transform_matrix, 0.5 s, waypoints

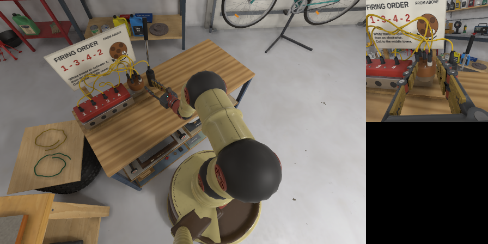R 651 -106 198, 99 14 -10, 14 -99 1, 43. Base. Camera 26 150 960, 37 -30 -88, -62 -79 0
matrix: 0.093 0.137 0.986 0.651 0.025 -0.990 0.136 -0.106 0.995 0.012 -0.095 0.198; gripper: 0.043
base: 0.000 0.000 0.000

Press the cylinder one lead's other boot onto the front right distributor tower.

matrix: 0.089 0.142 0.986 0.646 0.025 -0.990 0.141 -0.107 0.996 0.012 -0.091 0.198; gripper: 0.066
base: 0.000 0.000 -0.001
